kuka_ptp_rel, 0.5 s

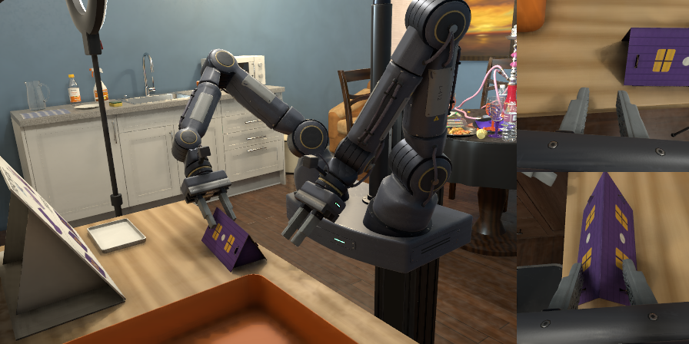R joints 25 38 35 105 9 41 87, 453 -51 64, 0 72 -69, 100 0 -1, 43. L joints -19 15 2 150 44 -35 137, 381 129 62, 71 -11 -69, -15 -99 0, 30. Torso joints 480. Base. Camera 917 841 473, -52 -81 -28, -83 55 -6

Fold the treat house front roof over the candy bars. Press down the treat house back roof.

R: PTP_REL {A1 8.37, A2 -9.79, A3 4.41, A4 1.31, A5 5.09, A6 6.70, A7 -0.90}
R: GRIP(102.7)
L: PTP_REL {A1 0.88, A2 -13.68, A3 -5.40, A4 -3.91, A5 16.12, A6 15.98, A7 -27.55}
L: GRIP(91.6)
